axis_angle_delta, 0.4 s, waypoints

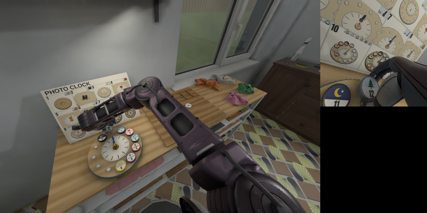R 572 26 68, 0 0 -100, 89 -46 0, 39, tips 12 12 104, 20 64 105, 5 63 105, -9 35 47, -18 35 43. Base. Camera 124 -41 554, 64 -37 -67, -50 -87 0

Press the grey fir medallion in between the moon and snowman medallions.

position: 0.2 0.3 0.0; rotation: -0.16 -0.15 -0.98 1.5; gripper: 2.4; thumb: 0.2 2.1 -0.4; index: -0.2 -1.1 -0.2; middle: -0.1 -1.1 -0.3; ring: 0.0 0.0 0.0; little: 0.1 -0.1 0.1
base: 0.0 0.0 0.0
